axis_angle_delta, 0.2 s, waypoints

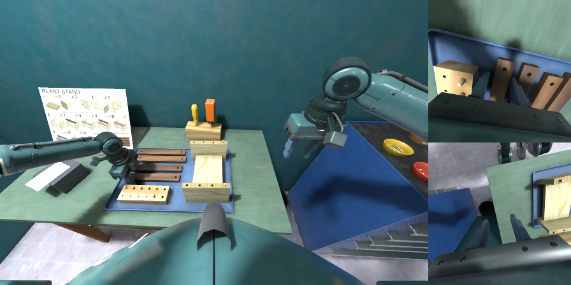R 378 -237 249, 1 0 -100, -1 100 0, 46. L 438 339 22, 0 -1 -100, 100 -3 0, 43. Base. Head 0 45. Camera 111 0 560, 71 0 -71, 0 -100 0

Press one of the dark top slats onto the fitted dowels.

right position: 0.0 0.0 0.0
left position: 0.0 0.0 -0.1; rotation: -0.47 -0.88 -0.09 0.1
base: 0.0 0.0 0.0
